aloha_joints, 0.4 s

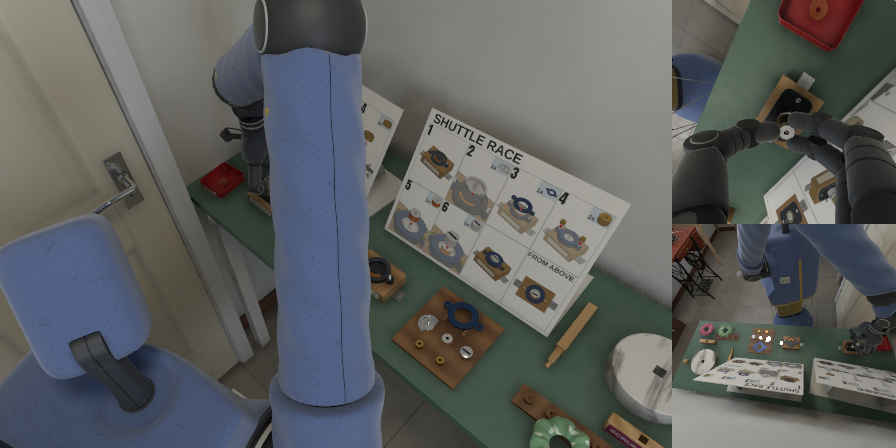R joints 146 -12 -136 101 -22 44 -162, 654 220 71, 0 0 -100, 99 17 0, 7, tips 0 -16 159, 15 14 160, -15 14 161. Torso joints 454. Base. Camera -47 -351 930, 57 32 -76, 42 -90 -6
[2.553, -0.208, -2.368, 1.758, -0.385, 0.772, -2.827, 0.05, 0.000, -0.016, 0.159, 0.015, 0.014, 0.160, -0.015, 0.014, 0.161, 0.454, 0.000, 0.000, 0.000]

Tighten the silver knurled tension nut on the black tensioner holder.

[2.471, -0.147, -2.253, 1.740, -0.600, 0.746, -2.167, 0.00, 0.000, -0.012, 0.156, 0.015, 0.009, 0.158, -0.015, 0.010, 0.158, 0.454, 0.000, 0.000, 0.000]
